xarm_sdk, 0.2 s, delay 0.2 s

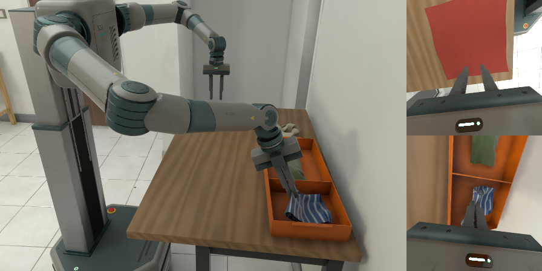R 788 -345 61, 42 0 -91, 91 3 42, 3. L 487 389 81, 0 -5 -100, -100 0 0, 36. Base. Camera 639 -1117 625, -13 88 -45, 99 14 -1
right.set_servo_cartesian([787.9, -344.6, 60.9, 155.4, 0.7, 91.6])
right.set_gripper_position(21)
left.set_servo_cartesian([487.5, 389.2, 81.4, 180.0, -2.9, -90.1])
left.set_gripper_position(240)
base.move(0.0, 0.0, 0.0)

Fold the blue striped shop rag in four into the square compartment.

right.set_servo_cartesian([796.8, -343.2, 131.3, 160.7, 0.9, 91.8])
right.set_gripper_position(4)
left.set_servo_cartesian([487.5, 389.5, 81.3, 180.0, -2.9, -90.1])
base.move(0.0, 0.2, 0.0)
